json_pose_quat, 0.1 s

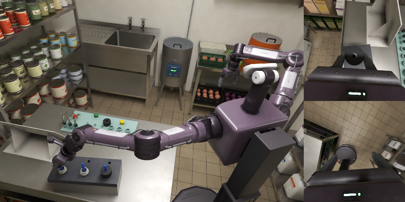R 484 -241 354, 0 0 -100, 0 -100 0, 110. L 241 873 235, 29 48 -82, 86 -52 0, 55. Base. Camera -438 667 1109, 72 -28 -63, -31 -95 6
{"right": {"position": [0.484, -0.241, 0.354], "rotation": [0.000, 1.000, 0.000, -0.001], "gripper": 0.110}, "left": {"position": [0.241, 0.873, 0.235], "rotation": [0.145, -0.831, -0.470, -0.259], "gripper": 0.055}, "base": [0.000, 0.000, 0.000]}

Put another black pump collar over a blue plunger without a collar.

{"left": {"position": [0.241, 0.874, 0.217], "rotation": [0.145, -0.831, -0.471, -0.259], "gripper": 0.049}}
